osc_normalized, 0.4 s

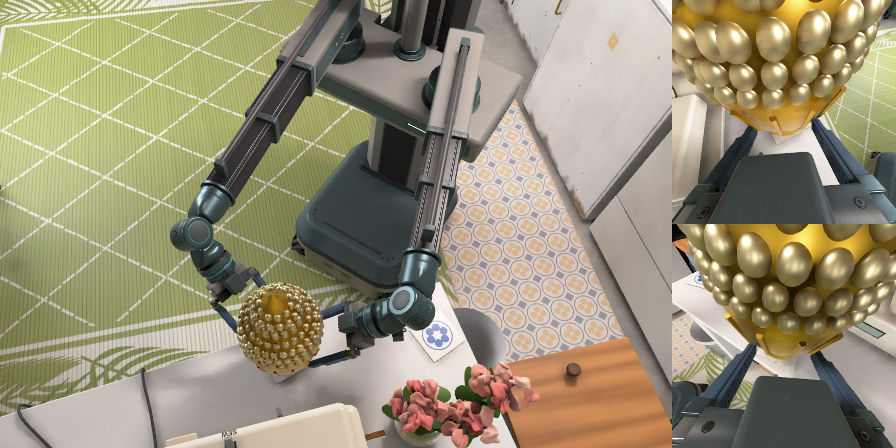R 785 118 96, 14 74 -66, 99 -17 1, 80. L 759 226 97, 44 -61 -66, -81 -59 0, 80. Camera 1041 439 1170, -43 -26 -86, -54 84 2

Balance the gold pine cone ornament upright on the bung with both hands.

[-0.009, 0.031, -0.033, 0.025, -0.002, 0.020, -1.00, 0.014, -0.035, -0.032, -0.020, -0.014, -0.008, -1.00]
